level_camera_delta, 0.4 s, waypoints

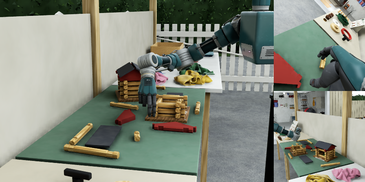R 60 423 1415, 1 100 1, -3 1 -100, 71, tips 15 4 124, 24 89 126, 6 90 126, -10 40 66, -22 39 59. Base. Camera 524, 0 23 97, 100 1 0

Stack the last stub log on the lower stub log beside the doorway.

R437550424499493501501t500500500i500500500r500500500l500500500
